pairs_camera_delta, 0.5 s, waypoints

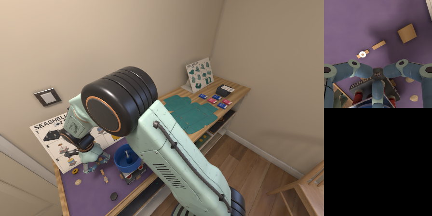R -319 279 609, 0 77 64, 32 -61 73, 18, tips 0 -17 132, 15 9 133, -15 8 133. Base. Camera 1571, 0 -77 -64

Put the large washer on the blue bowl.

position x=+98 y=-93 z=-57 rotation rx=-0.1 ry=+0.2 rz=-0.2 grip=-15 thumb thumb_x=+0 thumb_y=+5 thumb_z=-3 index index_x=-7 index_y=-4 index_z=-5 middle middle_x=+7 middle_y=-4 middle_z=-5 | base forward=+0 left=+0 turn_left=+0.0
